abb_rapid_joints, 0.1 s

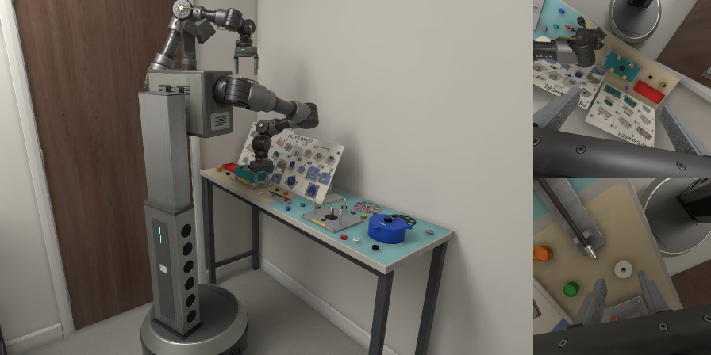R joints 73 26 -116 125 -71 -31 129, 324 -193 58, 0 -1 -100, -84 54 0, 44. L joints 160 -8 -118 90 -43 69 -159, 384 -49 605, 0 0 -100, 0 100 0, 110. Torso joints 906. Base. Camera -1068 -1198 639, 78 55 -30, 58 -82 1
T_ROB_R: MoveAbsJ [73.0,26.2,-115.6,124.7,-71.0,-31.1,129.3], vmax, fine, tool0;
T_ROB_R: g_MoveTo 44.0;
T_ROB_L: MoveAbsJ [159.9,-7.6,-118.2,89.6,-42.6,68.9,-159.5], vmax, fine, tool0;
T_ROB_L: g_MoveTo 110.0;
Set_torso [905.7];
Set_base [0.0,0.0,0.0];

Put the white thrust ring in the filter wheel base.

T_ROB_R: MoveAbsJ [71.1,26.8,-115.5,122.4,-69.2,-31.9,126.0], vmax, fine, tool0;
T_ROB_L: MoveAbsJ [159.9,-7.7,-118.2,89.5,-42.6,68.9,-159.5], vmax, fine, tool0;
